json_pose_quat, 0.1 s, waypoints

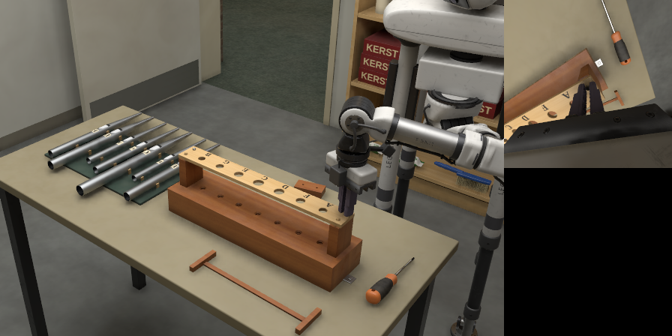R 617 -139 173, 0 0 -100, 51 86 0, 8. Base. Camera 1710 154 933, -78 -37 -51, -44 90 1
{"arm": {"position": [0.617, -0.139, 0.173], "rotation": [0.001, 0.263, 0.965, -0.002], "gripper": 0.008}, "base": [0.000, 0.000, 0.000]}

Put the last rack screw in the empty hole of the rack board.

{"arm": {"position": [0.616, -0.139, 0.173], "rotation": [0.002, 0.408, 0.913, -0.003], "gripper": 0.000}, "base": [0.001, 0.000, 0.000]}
